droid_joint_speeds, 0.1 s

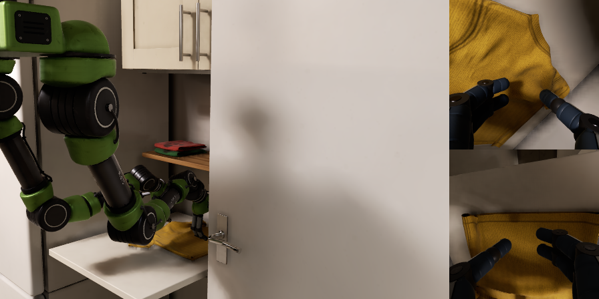R joints -25 28 73 -25 -54 -149, 700 14 930, 22 0 -98, -98 -1 -22, 31, tips 0 -25 145, 12 23 146, -12 23 146. L joints -2 15 90 -29 -49 -134, 706 238 941, 42 0 -91, 78 52 36, 38, tips 0 28 145, 12 -27 147, -12 -27 146. Torso joints 678. Camera -379 -1027 1492, 73 66 -17, 67 -74 2

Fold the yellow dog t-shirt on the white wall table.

[-0.03, -0.09, 0.23, 0.16, -0.38, -0.12, 0.75, 0.000, 0.000, 0.000, 0.000, 0.000, 0.000, 0.000, 0.000, 0.000, -0.02, -0.12, 0.36, 0.12, -0.72, -0.28, 0.70, 0.000, 0.000, 0.000, 0.000, 0.000, 0.000, 0.000, 0.000, 0.000, 0.000]
